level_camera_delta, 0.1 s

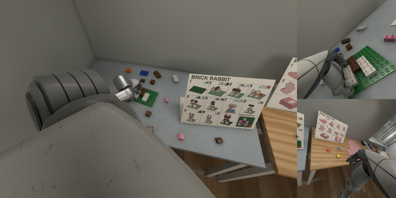R 657 412 -77, 0 100 0, 83 0 56, 104, tips 9 -10 133, 25 112 135, 7 113 135, -11 113 131. L -82 739 563, 0 100 -1, -38 -1 -92, 62, tips 12 -10 134, 26 -88 135, 7 -89 135, -11 -47 60. Base. Head 55 55. Camera 767, 0 82 57, 100 0 0

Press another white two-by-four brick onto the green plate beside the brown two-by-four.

R500500500500500500500 L500498500500500500506t499504500i500495500m500496500r499501500
